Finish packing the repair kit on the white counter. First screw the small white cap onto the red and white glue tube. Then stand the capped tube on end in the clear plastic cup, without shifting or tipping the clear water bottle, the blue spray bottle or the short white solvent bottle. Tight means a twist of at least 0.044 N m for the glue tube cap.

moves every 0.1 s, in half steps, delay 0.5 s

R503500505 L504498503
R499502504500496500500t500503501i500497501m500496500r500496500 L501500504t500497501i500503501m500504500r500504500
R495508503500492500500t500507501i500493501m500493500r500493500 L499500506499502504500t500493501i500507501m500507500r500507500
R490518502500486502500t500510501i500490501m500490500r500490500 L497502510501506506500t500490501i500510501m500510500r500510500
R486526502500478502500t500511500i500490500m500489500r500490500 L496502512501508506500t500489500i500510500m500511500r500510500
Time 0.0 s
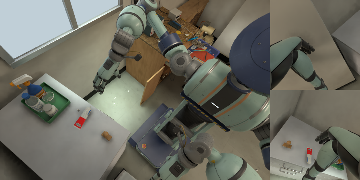C561 R486651338501600500430501428096t515488623i521606624m504606625r487607622e530615436 L543661249500600499568501573096t515512623i521394624m504394625r487393622e619616210

R480532501500472500500t500510500i500490500m500489500r500489500 L494504513501508508500t500489500i500510500m500511500r500511500
R476538500500468500500t500511500i500490500m500489500r500489500 L492506515502510510500t500489500i500510500m500511500r500511500
R474542500500466500500t500506500i500495500m500495500r500495500 L489508517502512514500t500489500i500511500m500511500r500511500
R474544500500466502500t500506500i500496500m500495500r500495500 L487508516502514516500t500489500i500511500m500511500r500511500
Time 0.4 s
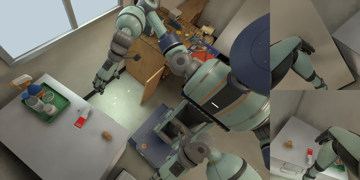C561 R484653337501600500435501424089t515495624i521598626m504600625r488600622e529615436 L542661250498600499570502572089t515505624i521402626m504401625r488400622e619616210

R476544500500464502500t500504500m500499500r500497500 L487510518502516514500t500496500i500501500m500501500r500505500
R476542498500464500500t501516499i500491499m500495499 L489510521504516515500t501485498i500507499m500504499r500505500
R474542498500464500500t500501500i500498500m500498500 L489508521504514517500t499500500i500502500m500502500r500502500
R474542500500466502500t500509500i500494500m500495500 L487508518502514516500t500498500i500505500m500505500r500503500
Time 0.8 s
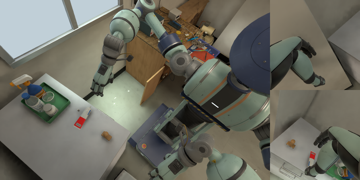C561 R479661337501600500454501411065t515507624i521586626m504587625r488587622e526618435 L540663252490599501575507566062t515492624i521415626m504414625r488414622e620619209

R474542500500466502500t499493500i500503500m500500501 L485510518502516516500t500496500i500504500m500502500
R474544500500464502500i500502500m500501500 L487510520504516517500t501481497i500510499m500504499
R476544498500464502500 L487510520504516517500t500499500i500502500m500501500
R476542498500466500500t500497500 L487510518502514516500t499507501i500497501
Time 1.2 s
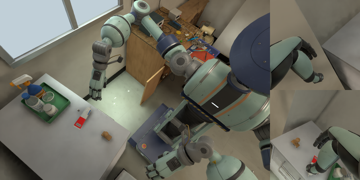C561 R473671336501600500479501402050t516517624i521580625m504583625r488584622e520622431 L536665256479598505580515558043t516480624i521422625m504420625r488421622e622624207

R474544500500466500500 L487510518502514516500i500494501e513534492
R474542500500466502500 L487510518504516517500i500497500e515530492
R474542498500464502500 L487510520504516517500
R474544498500464502500 L487510520504516517500
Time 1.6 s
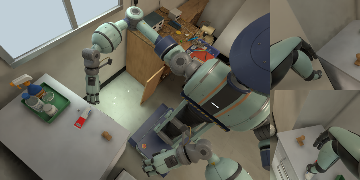C561 R467681335500600500506500400057t515511624i521583625m504583625r488584622e513628426 L532667260468594510584524548029t516471623i521429625m504424625r488423622e623631206

R474544498500466502500 L487510518502516514500
R474544498500466502500 L487512516502514514500
R474544498502466502500 L485512518504514517500
R474546498502466502500 L485510520504516517500
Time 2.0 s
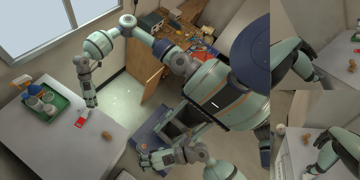C561 R461690334501600500532500405058t515510624i521583625m504584625r488584622e505636419 L529670264458589516586533539044t514483625i521424625m504424625r488423622e625637205

R476546498500466500500 L487510518502516516500
R476548498500466500500 L487510518502514516500
R476548498500466502500 L487510518504514515500
R476548498500466502500 L487508516502512512500
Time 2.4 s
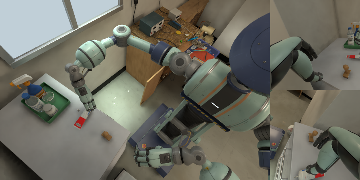C561 R455700334500600500556500417058t515510624i521583625m504584625r488584622e499644408 L525672268450584523585543529044t514483625i521424625m504424625r488423622e627645204

R480542499502468502500 L492506513502510510500
R486536500502472502500 L494506511502508510500
R490528501500480502500 L497504508501506508500
R496520501500486500500 L497502508499504504500
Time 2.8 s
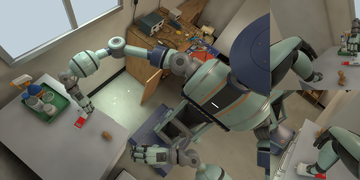C561 R449711333501600500575499434058t515510624i521583625m504584625r488584622e493653395 L521674271444577530583552521044t514483625i521424625m504424625r488423622e628653205

R500510502 L499500506500502502500
R504502503500498502500
hold
hold
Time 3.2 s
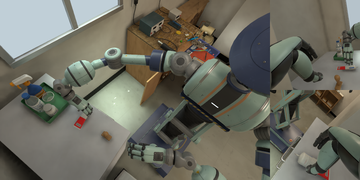C561 R444719332501600500587499452058t515510624i521583625m504584625r488584622e491658382 L519676273441573535580558516044t514483625i521424625m504424625r488423622e629659206

hold
hold
L501498504
R508496503500500500500 L503498507
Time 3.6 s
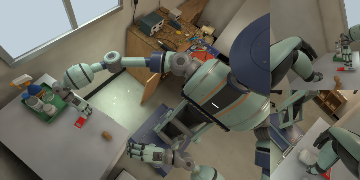C561 R443721332500600500589500455058t515510624i521583625m504584625r488584622e490658380 L519676274440572535580558515044t514483625i521424625m504424625r488423622e629659206

hold
hold
hold
R506500503
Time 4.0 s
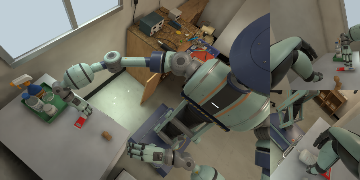C561 R443721332500600500589500455058t515510624i521583625m504584625r488584622e490658380 L519676274441572535580558515044t514483625i521424625m504424625r488423622e629659206

R506504503
R508508501
R508508499
R508508499
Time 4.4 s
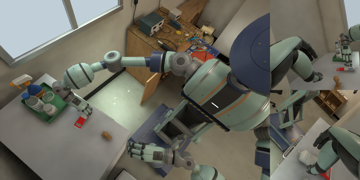C561 R444720332500600500589500455058t515510624i521583625m504584625r488584622e490658380 L519676274440572535580558515044t514483625i521424625m504424625r488423622e629659207

R508508501
R508508501
R508508501
R508510501
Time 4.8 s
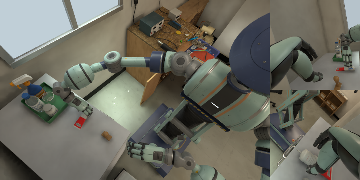C561 R444722332500600500589500455058t515510624i521583625m504584625r488584622e490659380 L519676274441572535580558515044t514483625i521424625m504424625r488423622e629659207

R508510503
R508508503500498502500
R506508501
R506508501500500500500e495502455
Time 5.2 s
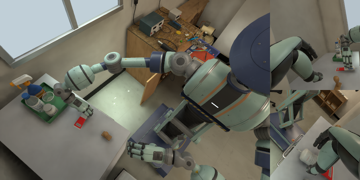C561 R444724331500600500589500455058t515510624i521583625m504584625r488584622e491660379 L519676274441572535580558515044t514483625i521424625m504424625r488423622e629659207

R506508503
R506508503
R508510501
R508510503
